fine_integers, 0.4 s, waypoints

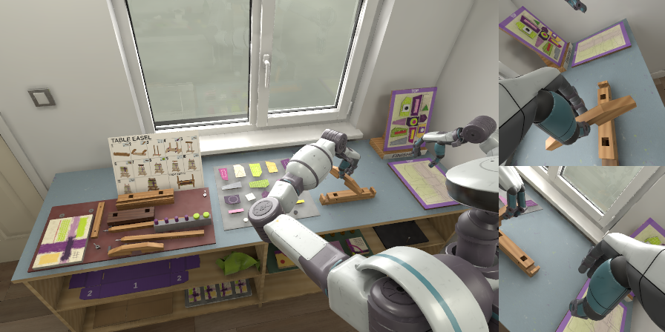R 577 -540 277, 0 0 -100, 100 5 0, 56, tips 21 20 153, 30 96 154, 6 97 154. L 706 -238 178, -1 0 -100, -19 98 0, 14, tips 21 -41 153, 28 -75 155, 6 -76 154. Base. Camera -36 579 1112, 68 -31 -67, -39 -92 2
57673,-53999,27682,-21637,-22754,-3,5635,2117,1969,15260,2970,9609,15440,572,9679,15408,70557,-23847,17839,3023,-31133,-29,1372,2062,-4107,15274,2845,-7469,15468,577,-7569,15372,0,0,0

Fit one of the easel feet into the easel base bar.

57657,-53998,27643,-21631,-22750,-35,5670,2120,1873,15242,2972,9590,15438,568,9695,15408,66717,-38370,15208,-1996,-31201,130,0,2523,-7391,13969,2881,-5133,14495,603,-6543,14917,7,17,0
